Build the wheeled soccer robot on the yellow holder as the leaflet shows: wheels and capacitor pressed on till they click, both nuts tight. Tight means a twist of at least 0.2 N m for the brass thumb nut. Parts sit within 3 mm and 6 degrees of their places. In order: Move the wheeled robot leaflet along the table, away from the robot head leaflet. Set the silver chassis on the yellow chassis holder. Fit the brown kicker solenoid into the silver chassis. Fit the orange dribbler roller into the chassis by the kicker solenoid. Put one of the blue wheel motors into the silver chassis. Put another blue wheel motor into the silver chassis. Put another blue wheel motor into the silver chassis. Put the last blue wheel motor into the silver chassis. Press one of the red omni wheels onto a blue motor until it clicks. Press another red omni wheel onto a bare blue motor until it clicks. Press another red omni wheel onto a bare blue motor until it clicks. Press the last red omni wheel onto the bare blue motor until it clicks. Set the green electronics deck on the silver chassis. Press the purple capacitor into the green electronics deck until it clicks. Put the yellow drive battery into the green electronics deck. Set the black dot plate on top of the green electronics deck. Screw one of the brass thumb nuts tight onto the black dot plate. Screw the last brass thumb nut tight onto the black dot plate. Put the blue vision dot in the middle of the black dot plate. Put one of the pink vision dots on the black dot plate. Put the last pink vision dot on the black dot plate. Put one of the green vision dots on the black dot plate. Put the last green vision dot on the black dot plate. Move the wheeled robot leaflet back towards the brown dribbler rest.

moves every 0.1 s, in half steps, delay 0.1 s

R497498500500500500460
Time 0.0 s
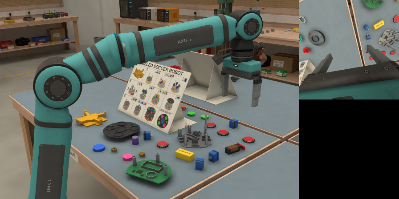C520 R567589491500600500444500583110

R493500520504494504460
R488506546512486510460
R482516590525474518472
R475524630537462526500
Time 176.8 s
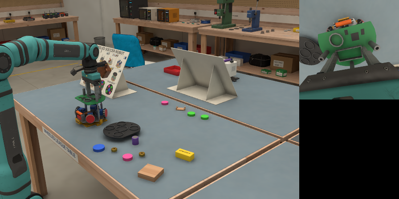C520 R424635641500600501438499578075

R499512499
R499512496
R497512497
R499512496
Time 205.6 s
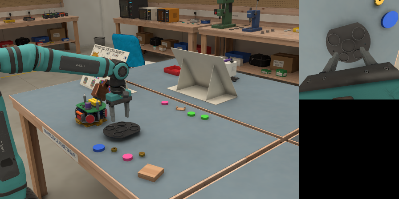C520 R461646596499600500423500436066

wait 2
R500516500
R499534501500498500500
R500552503
R499558501499496499500
R500552500
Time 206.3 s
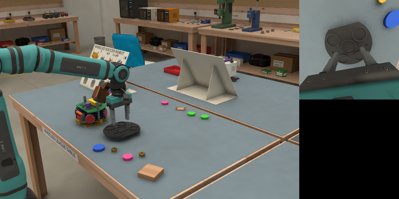C520 R461651596499600500423500436066

R499540499
R499522499501500499500
hold
hold
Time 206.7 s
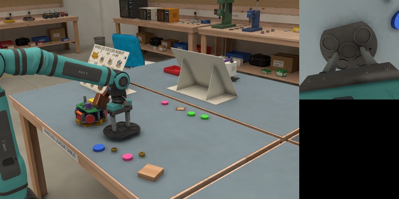C520 R461659596500600499424500435066

R499498499500500500460
R499498499500500500460
R499498499500500500460
R497498500500500500490
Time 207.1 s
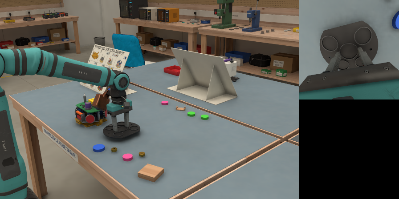C520 R461659596500600500424500435054

R497498500500500500490
R499498499500500500490
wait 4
R500474500500508500500
R500444500500520500500
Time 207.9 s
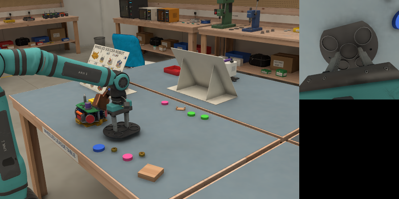C520 R461659596500600500424500435054

R499404501500542500500
R496374501500560500500
R484360512500574500500
R470362527500580500500
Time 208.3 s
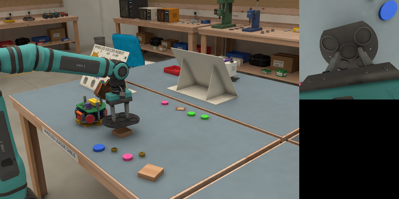C520 R461644596500600500411500455054

R442386552500584500500
R421414574500584500500
R404450593500584500500
R395474601503582500500
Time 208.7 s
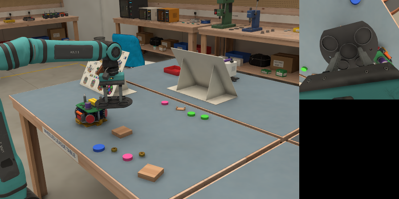C520 R452626605500600499400500501054

R390492605503582500500
R389498607503582500500
R390502605501582501500
R393504603501580501500
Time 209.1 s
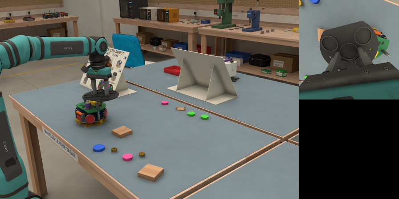C520 R436624623501600499411501546054

R410510585501570501500
R429518565501554501500
R457524539501534501500
R479524519
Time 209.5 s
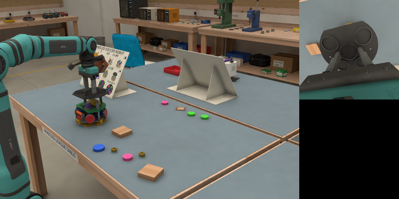C520 R422626637500600499434500575054

R491518505
R497510500501502499500
R499502499
hold
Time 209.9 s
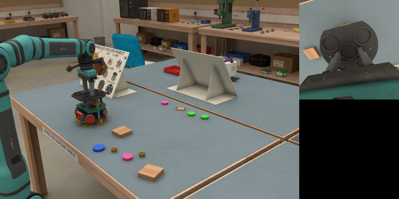C520 R420629638500600500438500579054

R500496497500500500500
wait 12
R499498496
R500502494
R500504494
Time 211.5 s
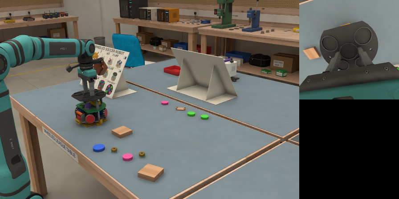C520 R420629638500600500438500579054

R500508494
R499510496
R499512496
R499512499
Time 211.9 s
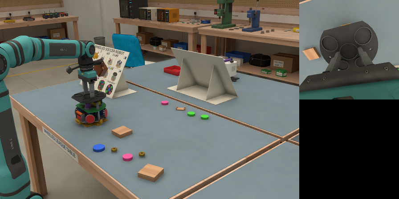C520 R420631638500600500438500579054

R499514499
R500516497
R500512497
R500506497
